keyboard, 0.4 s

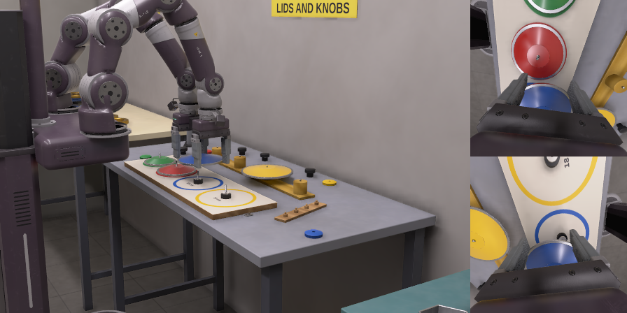R -69 429 1712, 1 100 0, -86 1 -50, 81. L -138 430 1832, -1 100 2, 87 0 50, 81. Base. Camera 512, 0 24 97, 100 1 0

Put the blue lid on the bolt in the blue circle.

R> a6 f23 s42 x1 L> a5 f21 s43 x1
